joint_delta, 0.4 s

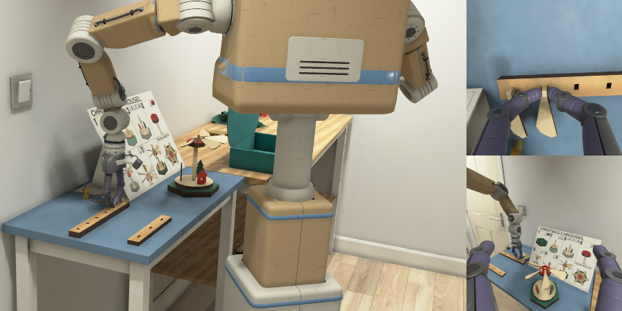R joints 31 38 -14 104 -65 26 139, 400 -111 1252, 12 99 -7, 99 -12 -2, 126, tips 0 -74 146, 0 74 147. L joints 63 57 -119 90 -37 -14 83, 268 426 835, 0 0 -100, -80 60 0, 5, tips 0 12 146, 0 -10 147. Torso joints 680. Base. Camera -1459 659 1467, 91 -31 -27, -30 -95 7

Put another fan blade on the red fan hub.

L500500500500500500500495t500482492i500527486 B500500500
